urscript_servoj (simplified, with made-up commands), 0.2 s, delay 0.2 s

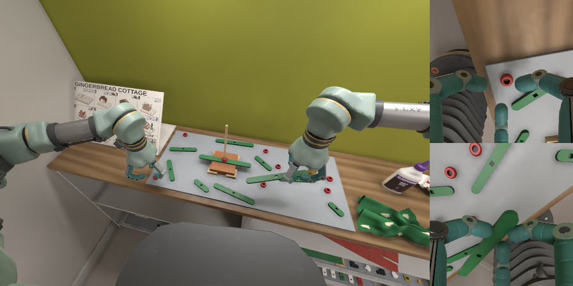R joints 100 45 -104 119 -115 98 34, 420 -201 116, -3 -1 -100, -99 -17 3, 19, tips 0 -21 132, 13 10 130, -12 10 130. L joints 76 56 -85 117 -134 105 40, 428 270 47, 0 -1 -100, 98 20 0, 38, tips 0 27 133, 24 -14 133, -23 -14 133. Torso joints 254. Base. Camera 106 9 566, 69 7 -72, 11 -99 0
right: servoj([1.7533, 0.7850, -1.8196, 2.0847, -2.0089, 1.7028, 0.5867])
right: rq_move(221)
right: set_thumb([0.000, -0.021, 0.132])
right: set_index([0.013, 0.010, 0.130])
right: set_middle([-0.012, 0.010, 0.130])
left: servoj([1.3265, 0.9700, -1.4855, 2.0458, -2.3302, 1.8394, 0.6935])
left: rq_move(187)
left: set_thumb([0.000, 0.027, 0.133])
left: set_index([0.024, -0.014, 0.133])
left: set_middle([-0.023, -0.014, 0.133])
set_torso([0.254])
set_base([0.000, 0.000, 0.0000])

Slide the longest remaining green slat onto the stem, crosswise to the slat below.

right: servoj([1.8847, 0.4340, -1.8274, 1.6743, -1.8285, 1.7707, -0.1842])
right: rq_move(247)
right: set_thumb([0.000, -0.014, 0.129])
right: set_index([0.010, 0.006, 0.127])
right: set_middle([-0.012, 0.006, 0.129])
left: servoj([1.3196, 0.9695, -1.4943, 2.0464, -2.3427, 1.8355, 0.6930])
left: set_thumb([0.000, 0.026, 0.133])
left: set_index([0.023, -0.014, 0.133])
set_base([0.000, 0.000, 0.0002])
